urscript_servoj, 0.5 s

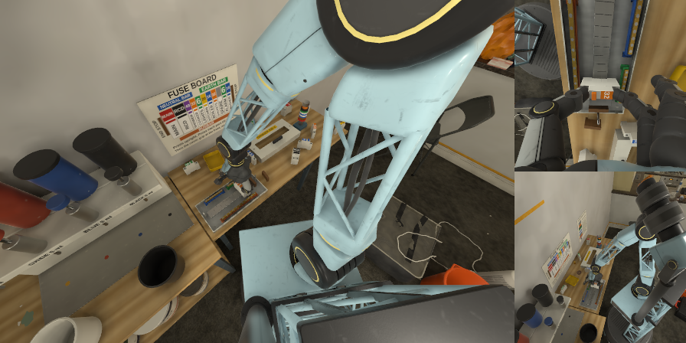R joints -21 9 13 141 -5 28 5, 392 217 88, 3 2 -100, 84 54 4, 37, tips 0 -30 175, 30 95 176, 0 30 178, -30 94 176. Torso joints 468. Camera 10 194 757, 55 -8 -83, -15 -99 0
servoj([-0.3594, 0.1622, 0.2321, 2.4683, -0.0808, 0.4802, 0.0876])
rq_move(193)
set_thumb([0.000, -0.030, 0.175])
set_index([0.030, 0.095, 0.176])
set_middle([0.000, 0.030, 0.178])
set_ring([-0.030, 0.094, 0.176])
set_torso([0.468])

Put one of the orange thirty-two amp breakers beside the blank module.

servoj([-0.3520, 0.1724, 0.2270, 2.4783, -0.0868, 0.4515, 0.0763])
rq_move(217)
set_thumb([0.000, 0.005, 0.158])
set_middle([0.000, -0.028, 0.144])
